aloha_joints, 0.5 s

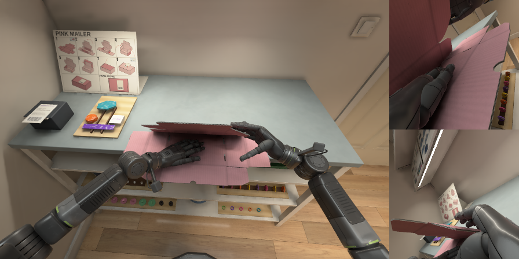R joints 11 34 -14 97 126 -48 -6, 441 -122 986, -16 99 -4, 96 17 23, 96, tips 15 -12 123, 21 106 124, 3 107 125, -12 105 122, -28 103 103. L joints 23 34 -43 101 58 -36 -19, 455 53 810, 21 -34 -92, -57 72 -40, 29, tips 56 -104 74, 26 -143 97, 4 -153 102, -18 -145 97, -40 -122 86. Torso joints 317. Base. Head 2 45. Camera 82 2 1409, 69 3 -72, 4 -100 0
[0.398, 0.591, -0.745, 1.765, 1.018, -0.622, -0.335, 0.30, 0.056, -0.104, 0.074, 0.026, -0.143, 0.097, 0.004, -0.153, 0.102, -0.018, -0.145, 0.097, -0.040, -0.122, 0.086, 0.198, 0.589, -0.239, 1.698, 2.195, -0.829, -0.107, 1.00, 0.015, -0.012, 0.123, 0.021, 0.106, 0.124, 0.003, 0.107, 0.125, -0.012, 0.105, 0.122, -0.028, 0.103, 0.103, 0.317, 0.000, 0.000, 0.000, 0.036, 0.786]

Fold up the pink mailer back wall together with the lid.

[0.408, 0.583, -0.760, 1.743, 1.003, -0.671, -0.316, 0.15, 0.055, -0.104, 0.075, 0.026, -0.141, 0.099, 0.005, -0.142, 0.112, -0.016, -0.134, 0.108, -0.039, -0.121, 0.087, 0.553, 0.678, -0.434, 1.486, 2.146, -0.837, 0.422, 1.00, 0.015, -0.012, 0.123, 0.021, 0.106, 0.124, 0.003, 0.106, 0.125, -0.012, 0.107, 0.122, -0.029, 0.105, 0.102, 0.316, 0.000, 0.000, 0.000, 0.034, 0.784]
